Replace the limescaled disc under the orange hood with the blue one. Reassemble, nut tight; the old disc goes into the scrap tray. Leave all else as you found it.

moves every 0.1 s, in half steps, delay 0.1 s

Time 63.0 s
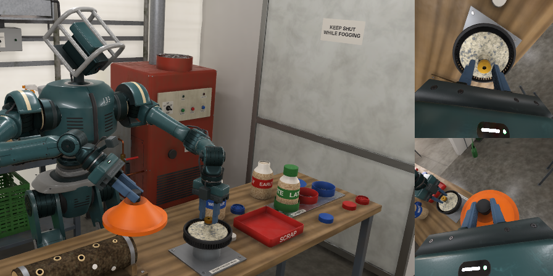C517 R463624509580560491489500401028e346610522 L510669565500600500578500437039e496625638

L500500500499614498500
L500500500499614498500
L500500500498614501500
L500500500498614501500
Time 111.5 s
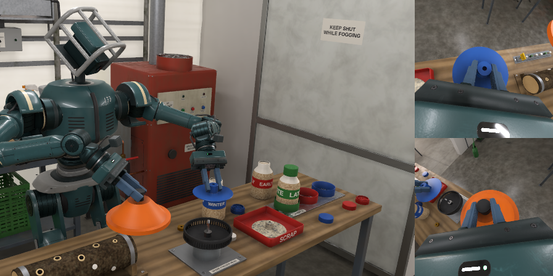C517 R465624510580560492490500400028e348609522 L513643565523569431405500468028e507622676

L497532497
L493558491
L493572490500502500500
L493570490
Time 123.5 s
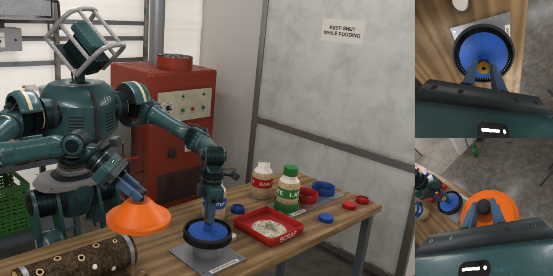C517 R465624510580560492490500400028e348609522 L511669565500600500528500404029e496624638

hold
L498508501500544500500
L498508501500590500500
L498508501499612498500
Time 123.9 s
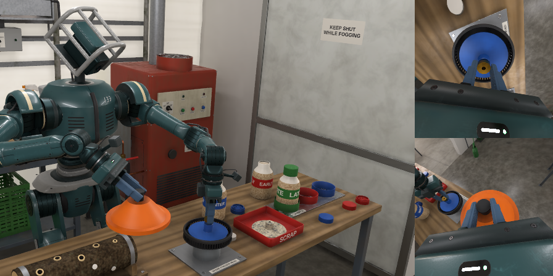C517 R465624510580560492490500400028e348609522 L511669565500600500508500400029e496624638

L498508501499614498500
L497506503499614498500
L497506503500614500500
L497506503500612500500
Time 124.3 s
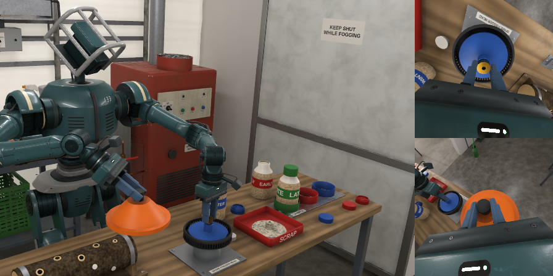C517 R465624510580560492490500400028e348609522 L511669565501600500432500427029e497621639

L499506502500612500500
L499506502500614500500
L499506504499614498500
L499506504499614498500
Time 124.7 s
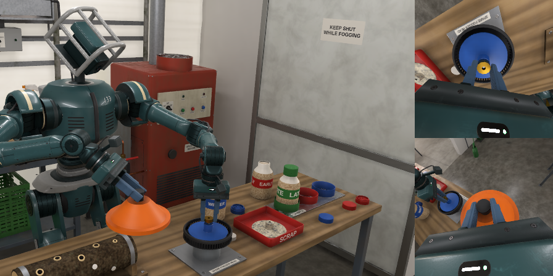C517 R465624510580560492490500400028e348609522 L511669565500600500400500500029e498619639

L501506504499614498500
L501506504499614498500
L501506502499614498500
L501506502499614498500
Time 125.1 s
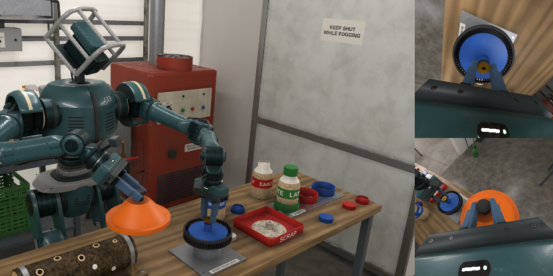C517 R465624510580560492490500400028e348609522 L510669565500600499425500567029e498617639

L502506501499612496500
L502504501499612496500
L502504501497614497500
L502504499498612499500
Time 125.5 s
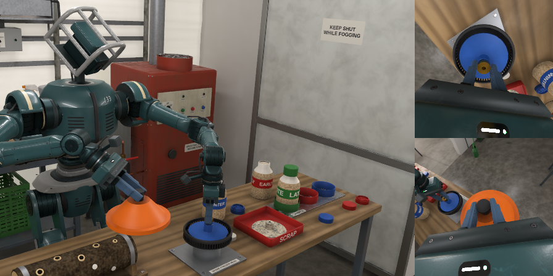C517 R465624510580560492490500400028e348609522 L510669565500600500509500600029e499615639

L502504499498614499500
L502504499498614499500
L501504498498606499500
L501504498498566499500
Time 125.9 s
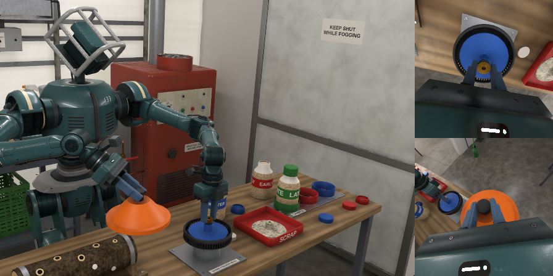C517 R465624510580560492490500400028e348609522 L511669565500600501579500561029e499614639

L501504498498526499500
hold
hold
L501504498500500500510
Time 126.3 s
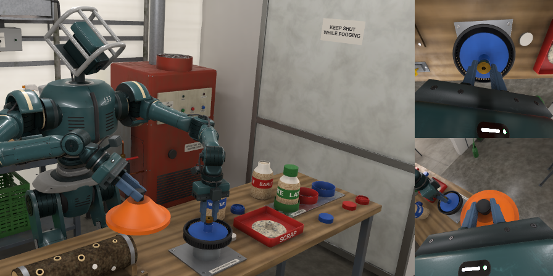C517 R465624510580560492490500400028e348609522 L511669565500600500590500544029e499613639

L501504498500500500509
hold
L500500500498500501500
L500498500498492501500
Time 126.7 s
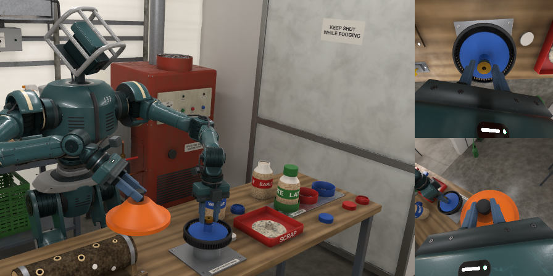C517 R465624510580560492490500400028e348609522 L511670565500600500590500544038e499614639

L500500500500454500500
L500500500502412501500e497508497
L500500500501390502500
L500500500501386502500
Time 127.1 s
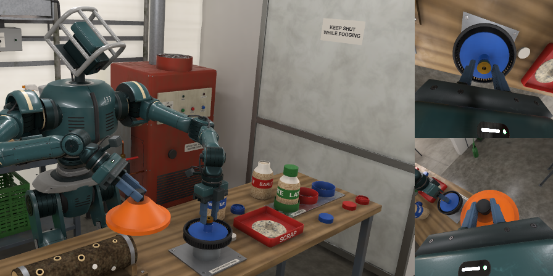C517 R465624510580560492490500400028e348609522 L511670565500600500563500578038e499614639

L500500500501386502500
L500500500502386501500
L500500500502386501500
L500498500501388502500
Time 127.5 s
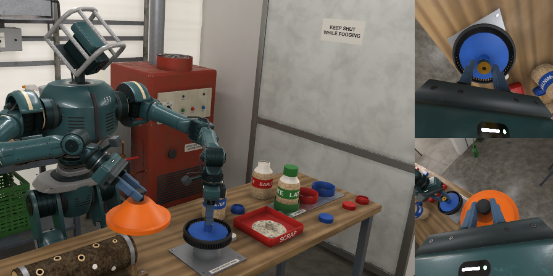C517 R465624510580560492490500400028e348609522 L511670565500600500484500599038e499616639

L500500500500388500500e498512501
L501500502500386500500
L500500500501386502500
L500498500501386502500
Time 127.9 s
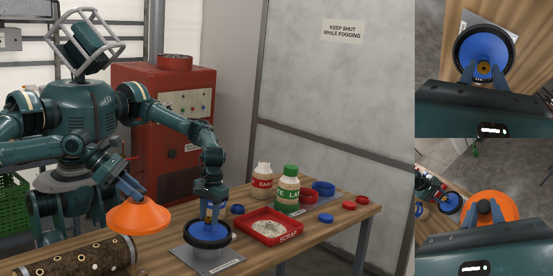C517 R465624510580560492490500400028e348609522 L511670565500600500416501555038e498618639

L500500500502386501500
L500500500502386501500
L500500500501388502500
L498500501501386502500
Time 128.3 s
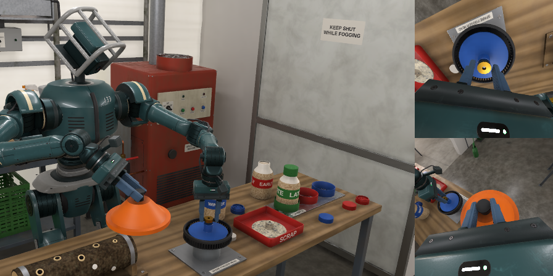C517 R465624510580560492490500400028e348609522 L511669565500600500403500474038e498619639

L500500500501386502500
L500500500501388502500e495516497
L500500500502386501500
L500500500502386501500
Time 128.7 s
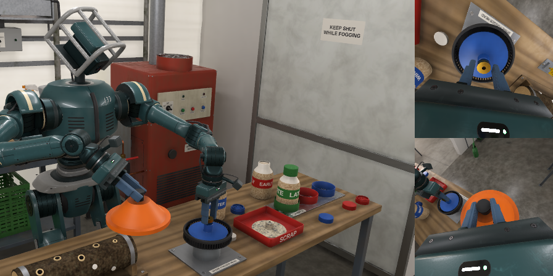C517 R465624510580560492490500400028e348610522 L511670565500600500454500411038e497621639

L501500502501386502500
L501500502501386502500
L502500501502388501500
L499500498502386501500
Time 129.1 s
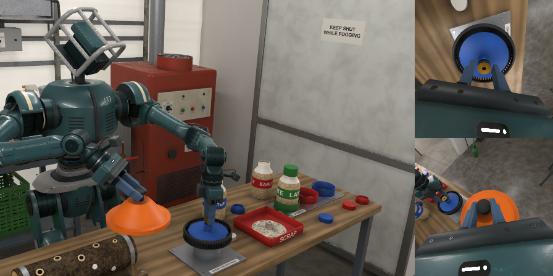C517 R465624510580560492490500400028e348610522 L511670565500600500526500403038e496623639

L500500500502386501500
L500500500500394500500
L500500500500434500500
L500500500500476500500
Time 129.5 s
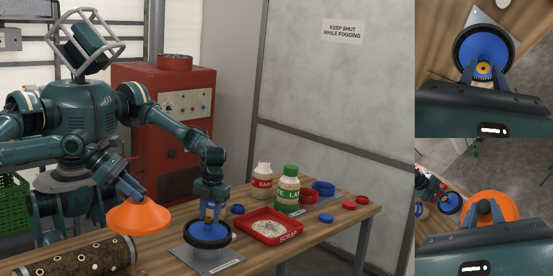C517 R465624510580560492490500400028e348610522 L511670565500600500591500459038e495625638

hold
L500500500500500500462
hold
hold
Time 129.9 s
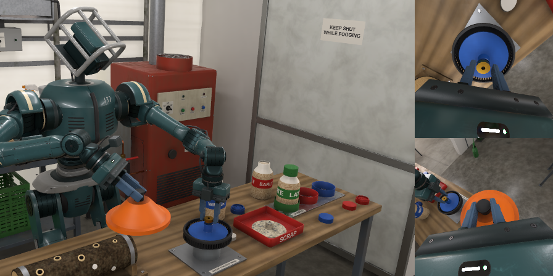C517 R465624510580560492490500400028e348610522 L511670565500600500593500463031e495626638

hold
L502500499500508500500
L502500499500546500500
L502500499499588498500e502494501
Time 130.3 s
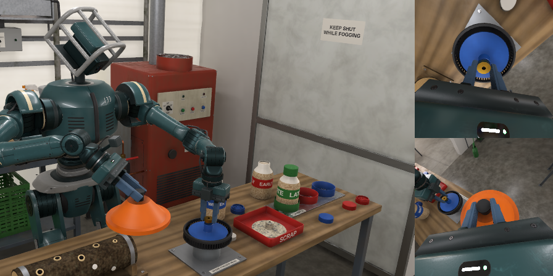C517 R465624510580560492490500400028e348610522 L510670565500600500590500457029e495626638

L500500500498610499500
L500500500498614499500
L500500500497614497500
L500500500497614497500
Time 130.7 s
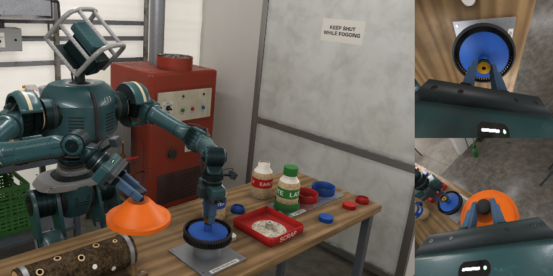C517 R465624510580560492490500400028e348610522 L511670565499600500533501406029e496624638

L500500500497614497500
L500500500497614497500
L500500500498614499500
L500500500498614499500
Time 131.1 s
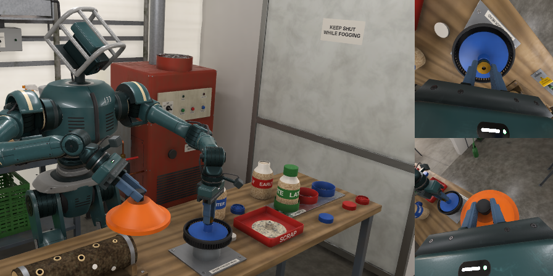C517 R465624510580560492490500400028e348610522 L511670565500600500452500412029e497621639

L500500500498614499500
L500500500498612499500
L500500500498614499500
L500500500499614498500
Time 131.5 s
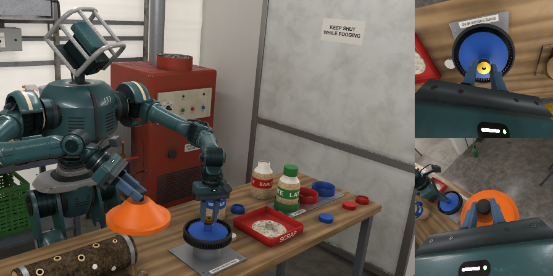C517 R465624510580560492490500400028e348610522 L511670565500600500403500477028e498619639

L500500500499614498500
L501500502499614498500
L501500502499614498500
L500500500499612498500
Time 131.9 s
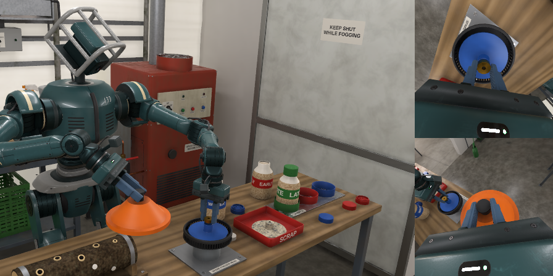C517 R465624510580560492490500400028e348610522 L511670565500600500418500557028e498617639

L500500500498612499500
L500500500498614499500
L500500500497614497500
L500500500497612497500
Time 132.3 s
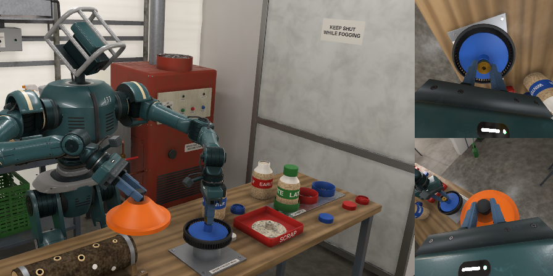C517 R465624510580560492490500400028e348610522 L511670565499600500487499599028e499615639

L500500500498614499500
L500500500498614499500
L500500500498614499500
L500500500498608499500
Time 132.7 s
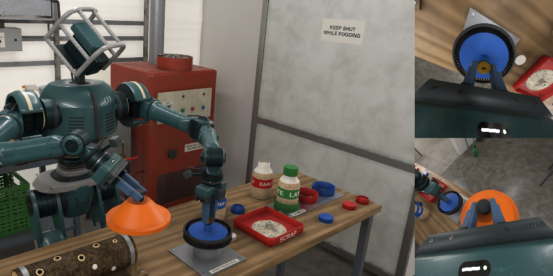C517 R465624510580560492490500400028e348610522 L511670565500600500565499576028e499614639

L500500500498568501500
L500500500498524501500
hold
hold
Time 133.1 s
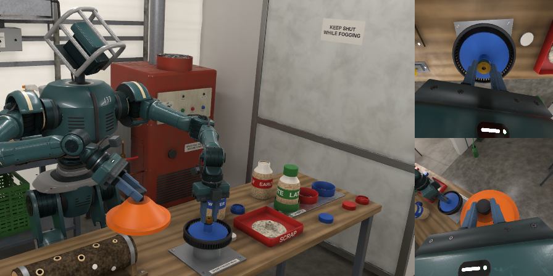C517 R465624510580560492490500400028e348610522 L511670565500600500590500544028e499613639

L500500500500500500510
hold
hold
hold
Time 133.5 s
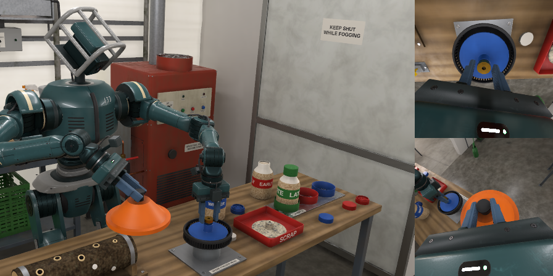C517 R465624510580560492490500400028e348610522 L511670565500600500590499544038e499613639

L500500500499474502500e499510498
L500500500501430502500
L498500501501398502500
L498500501500390500500
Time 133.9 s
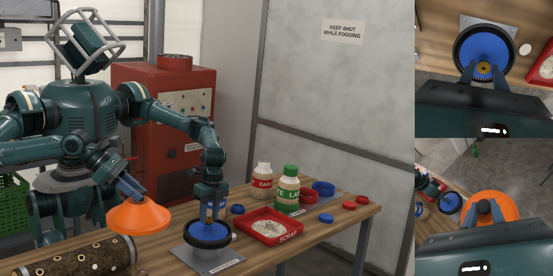C517 R465624510580560492490500400028e348610522 L511670565500600500570500571038e499615639

L500500500501386502500
L500500500501386502500
L500500500502386501500
L500500500502386501500
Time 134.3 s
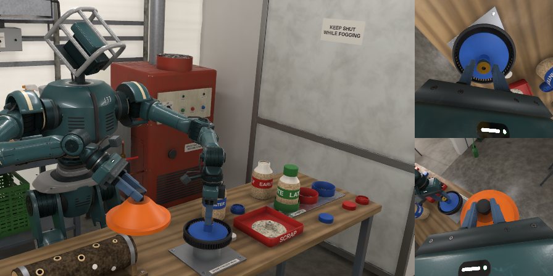C517 R465624510580560492490500400028e348610522 L511670565500600500495500600038e499616640

L500500500501386502500
L500500500501386502500
L500500500501386502500
L500500500501386502500e496514495
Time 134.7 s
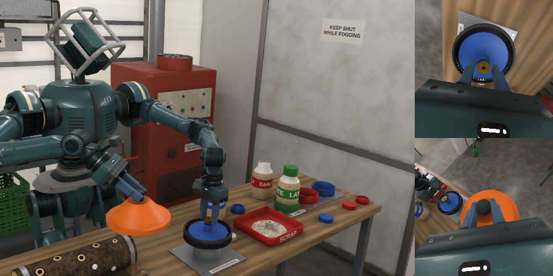C517 R465624510580560492490500400028e348610522 L511670565500600500422500563038e498617639

L500500500502388501500
L500500500502386501500
L500500500500386500500
L500500500500386500500
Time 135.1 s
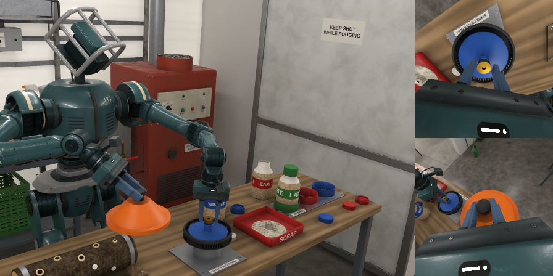C517 R465624510580560492490500400028e348609522 L511670565500600500401500484038e498619639

L502498499501388502500
L500500500501386502500
L500500500502386501500
L500500500502386501500
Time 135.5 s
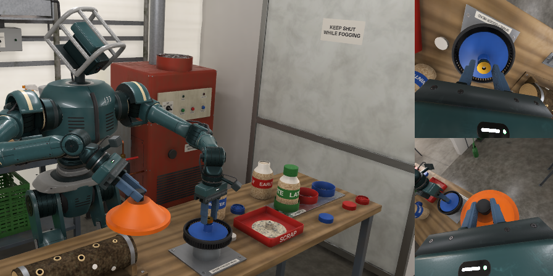C517 R465624510580560492490500400028e348609522 L511670565500600500445500416038e497621639

L500500500501386502500
L500500500501388502500
L501500502501386502500e493518498
L500500500501386502500
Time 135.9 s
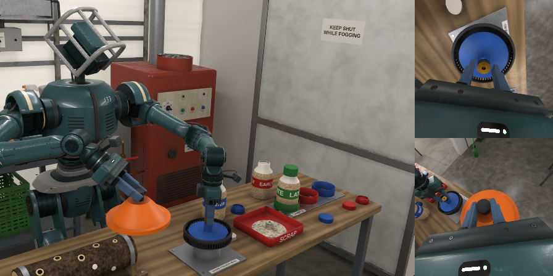C517 R465624510580560492490500400028e348609522 L511670565500600500515500401038e496622638

L500500500501386502500
L500500500502386501500
L500500500502412501500
L500500500500456500500
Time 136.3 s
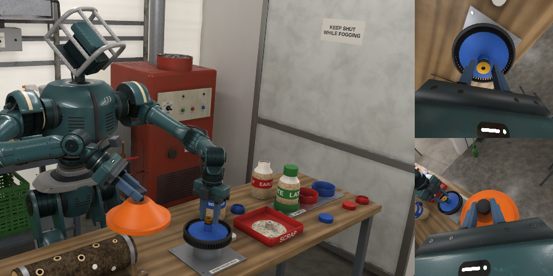C517 R465624510580560492490500400028e348609522 L511670565500600500584500446038e495626638

hold
L500500500500500500500
L500500500500502500462
hold
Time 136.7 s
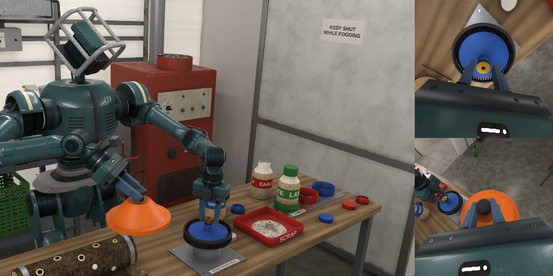C517 R465624510580560492490500400028e348609522 L511670565500600500593500463038e495626638

hold
hold
L502500501500524500500
L502500501500568500500
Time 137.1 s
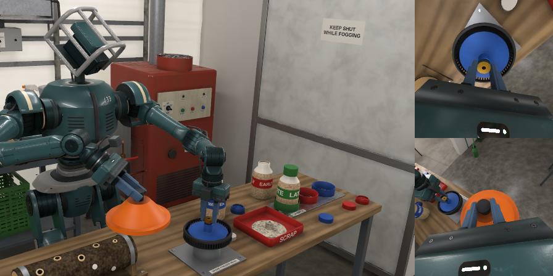C517 R465624510580560492490500400028e348609522 L510670565500600500592500461028e495626638

L502500499499602498500
L502500499499612498500
L502500499499614496500
L502500499497614497500
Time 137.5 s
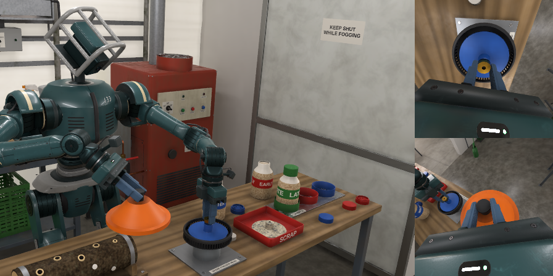C517 R465624510580560492490500400028e348609522 L510670565499600501543501410027e495624638

L502500499497614497500
L502500499497614497500
L500500500497614497500
L500500500496612499500
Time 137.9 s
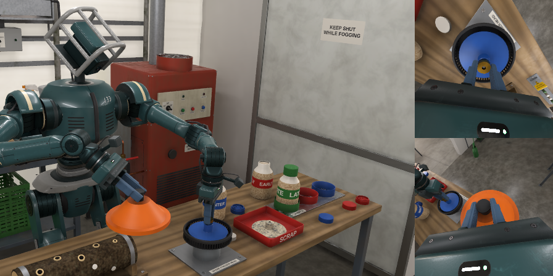C517 R465624510580560492490500400028e348609522 L511670565500600501471501404027e497621638

L500500500496614499500
L500502500498614499500
L500502500498614499500
L500502500498612499500
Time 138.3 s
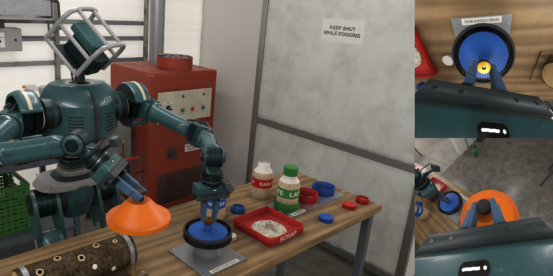C517 R465624510580560492490500400028e348609522 L511670565500600501406500467027e497619639

L500502500498614499500
L500502500498614499500
L500502500498614499500e502498501
L500502500498614499500
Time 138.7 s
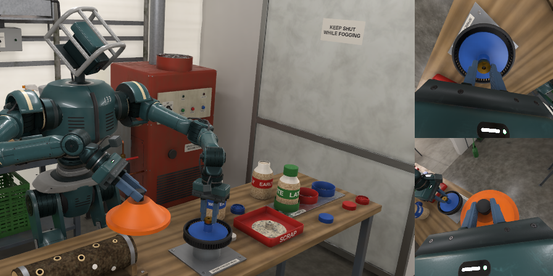C517 R465624510580560492490500400028e348609522 L511670565500600500412500548027e498617639

L500502500498614499500
L500502500498612499500
L500502500497614497500
L500502500497614497500
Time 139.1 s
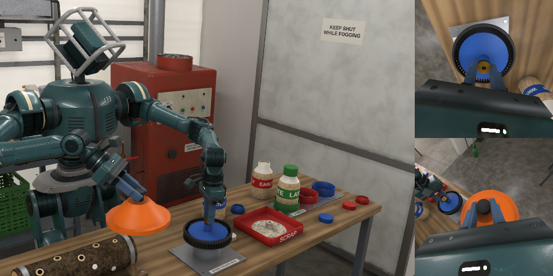C517 R465624510580560492490500400028e348609522 L511670565499600501466499594027e498616639

L500502500498614499500
L500502500498614499500
L500502500498614499500
L498502501496614499500
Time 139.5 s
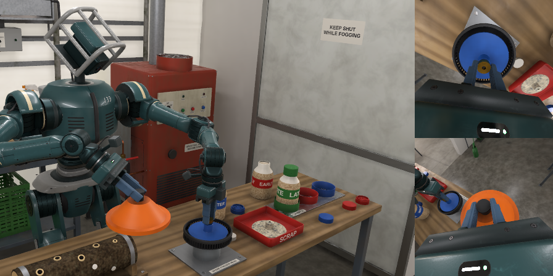C517 R465624510580560492490500400028e348609522 L511670565500600501557499582027e499614639

L498502501498588499500
L498502501498544501500
hold
hold
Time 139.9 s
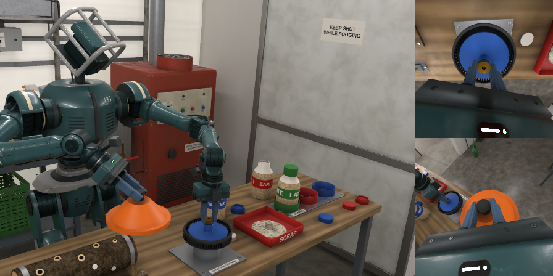C517 R465624510580560492490500400028e348609522 L511670565500600500590500544027e499614639

L500502500498500501511
hold
hold
hold
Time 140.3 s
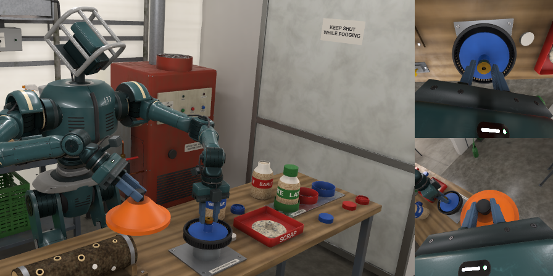C517 R465624510580560492490500400028e348609522 L511670565500600500590500544038e499614639

L500498500500492500500
L500498500500454500500
L499500498501412502500
L500500500501390502500
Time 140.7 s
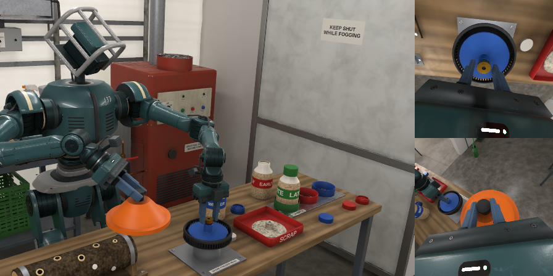C517 R465624510580560492490500400028e348609522 L511670565500600500583500556038e499614640

L500500500502386501500e496512499
L500500500502386501500
L500500500501386502500
L500500500501386502500
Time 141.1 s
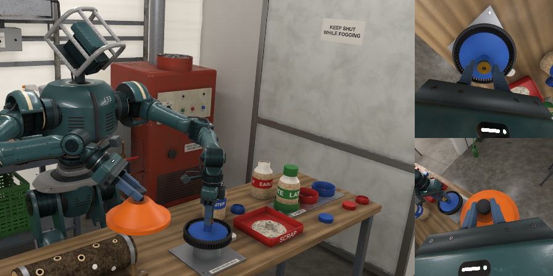C517 R465624510580560492490500400028e348609522 L511670565500600500505500600038e498616639

L500500500501386502500
L500500500501386502500
L500500500501388502500
L500500500502388501500
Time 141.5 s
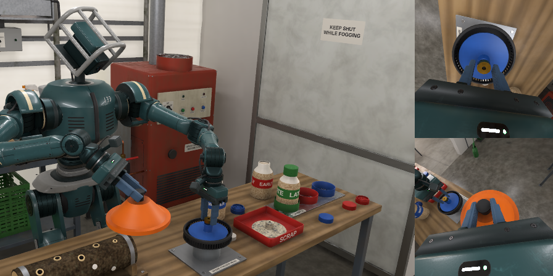C517 R465624510580560492490500400028e348609522 L511670565500600500429500571038e498617639

L500500500502386501500
L500498500500386500500
L500500500500386500500
L500500500502388501500
